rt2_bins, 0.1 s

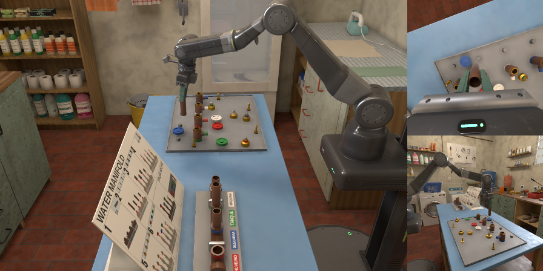R 721 -259 160, 17 -4 -99, -21 -98 0, 24. Base. Camera 602 1077 791, 2 -85 -52, -100 -1 -3

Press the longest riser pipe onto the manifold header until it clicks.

0 125 146 130 127 128 129 255 128 128 128
